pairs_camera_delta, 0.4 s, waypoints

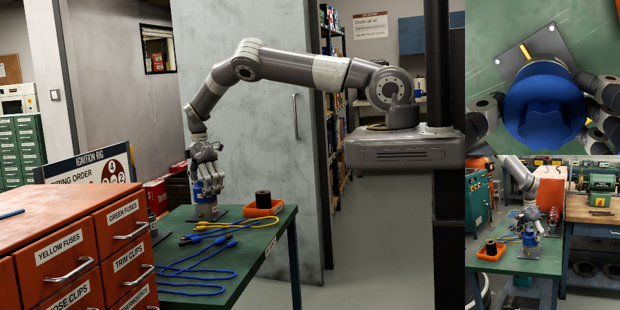R -102 121 1811, 9 98 16, 61 7 -79, 77, tips 0 -49 176, 30 41 178, 0 51 178, -30 42 178. Base. Camera 502, -9 -98 -16

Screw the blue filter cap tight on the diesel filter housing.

position x=+2 y=+1 z=-1 rotation rx=+0.0 ry=-0.1 rz=+0.0 grip=+7 thumb thumb_x=+0 thumb_y=-4 thumb_z=+0 index index_x=+0 index_y=+4 index_z=+0 middle middle_x=+0 middle_y=+5 middle_z=+0 ring ring_x=+0 ring_y=+4 ring_z=+0 | base forward=+0 left=+0 turn_left=+0.0
